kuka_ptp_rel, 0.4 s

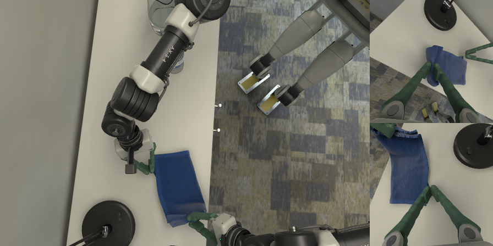R joints 127 -1 -121 24 -43 47 73, 849 -56 39, 20 52 -83, 93 -37 0, 0. L joints 131 23 -103 60 -49 17 117, 838 150 78, 38 -44 -81, -39 -88 29, 4. Torso joints 371. Camera 741 -12 859, -9 -10 -99, -76 65 1

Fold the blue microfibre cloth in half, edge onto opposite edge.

R: PTP_REL {A1 -0.26, A2 0.23, A3 0.23, A4 -0.06, A5 0.47, A6 0.16, A7 -0.03}
L: GRIP(2.6)
